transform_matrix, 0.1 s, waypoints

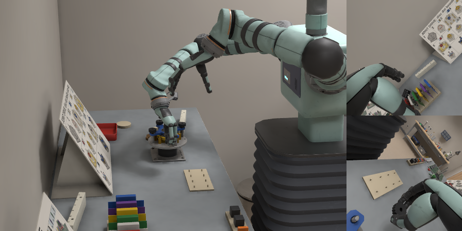R 454 -133 109, 1 0 -100, -31 95 0, 21, tips 13 21 104, 18 54 105, 4 54 105. L 437 239 404, 0 0 -100, -100 0 0, 81, tips 13 10 103, 18 -89 104, 3 -90 105. Base. Camera 646 1688 859, -11 -94 -34, -99 11 0
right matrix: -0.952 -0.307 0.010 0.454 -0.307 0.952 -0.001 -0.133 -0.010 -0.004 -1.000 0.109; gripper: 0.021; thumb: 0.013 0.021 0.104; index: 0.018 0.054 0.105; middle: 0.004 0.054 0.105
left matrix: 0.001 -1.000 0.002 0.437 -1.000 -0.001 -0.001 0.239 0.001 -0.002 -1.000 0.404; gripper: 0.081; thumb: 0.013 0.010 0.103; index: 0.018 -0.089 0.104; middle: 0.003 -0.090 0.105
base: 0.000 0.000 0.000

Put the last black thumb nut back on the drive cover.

right matrix: -0.857 -0.516 0.000 0.447 -0.516 0.857 0.002 -0.140 -0.001 0.001 -1.000 0.124; gripper: 0.006; thumb: 0.014 0.031 0.102; index: 0.017 0.047 0.103; middle: 0.004 0.052 0.104
left matrix: 0.001 -1.000 -0.001 0.437 -1.000 -0.001 0.000 0.239 0.000 0.001 -1.000 0.404
base: 0.000 0.000 -0.001
